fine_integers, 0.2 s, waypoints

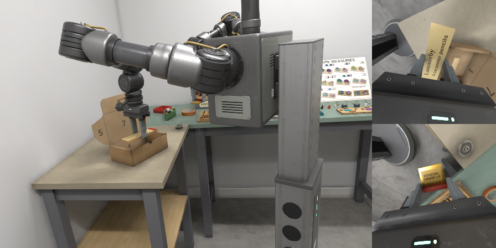R 472 -300 1057, -1 0 -100, 99 -14 -1, 59. L 451 191 1032, 0 0 -100, 99 -13 0, 44. Base. Camera -297 893 1365, 56 -77 -30, -82 -56 -10
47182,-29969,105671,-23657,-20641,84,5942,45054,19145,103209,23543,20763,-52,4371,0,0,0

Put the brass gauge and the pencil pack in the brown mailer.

47124,-30010,105719,-23659,-20641,53,5367,45000,19109,103250,23547,20766,-37,4083,1,-1,717
